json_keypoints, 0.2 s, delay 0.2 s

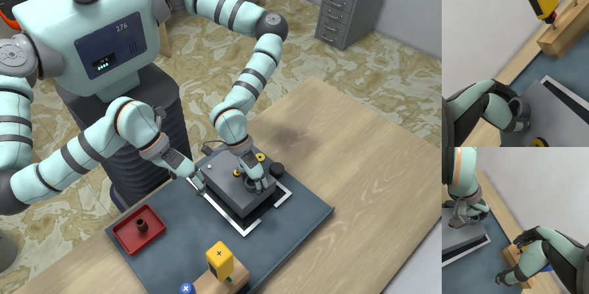R 499 -85 243, -1 0 -100, 96 29 -1, 62, tips 13 2 105, 17 76 105, 4 77 105. L 545 78 108, -2 1 -100, -100 -2 2, 35, tips 12 -15 104, 18 -63 105, 3 -63 105. Base. Camera 864 -262 877, -49 37 -79, 66 75 -5
{"right": {"points": [499.4, -85.1, 363.2, 459.5, -96.6, 243.4, 537.8, -72.7, 243.0], "thumb": [12.8, 2.0, 104.8], "index": [17.5, 76.4, 105.4], "middle": [3.5, 76.5, 105.2]}, "left": {"points": [547.5, 75.9, 227.6, 517.3, 77.0, 108.3, 572.4, 78.2, 107.1], "thumb": [12.4, -15.2, 104.4], "index": [18.2, -62.8, 105.3], "middle": [3.0, -63.0, 104.8]}, "base": [0.0, 0.0, 0.000]}

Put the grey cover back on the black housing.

{"right": {"points": [586.2, -111.2, 392.9, 545.7, -117.0, 273.0, 626.5, -105.8, 272.8], "thumb": [12.9, 2.8, 104.8], "middle": [3.6, 76.3, 105.0]}, "left": {"points": [547.9, 76.0, 227.1, 510.0, 77.0, 108.0, 579.5, 78.4, 106.3], "thumb": [12.9, -5.4, 104.4], "index": [17.9, -71.9, 105.3], "middle": [3.0, -72.0, 104.9]}, "base": [0.2, -0.1, 0.000]}
